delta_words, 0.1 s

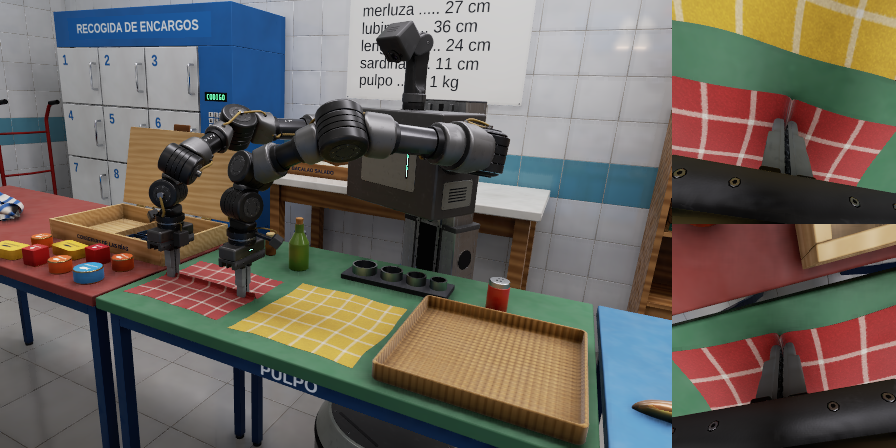R -398 451 1126, 0 100 0, 47 0 88, 2. L -199 451 1020, 0 100 1, -47 1 -88, 2. Base. Camera 466, 1 26 96, 100 -4 0

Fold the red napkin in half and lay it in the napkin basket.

R right 2 up 29 away 4 cw 3 close 2 L left 3 up 28 near 3 cw 2 close 2 B500500500
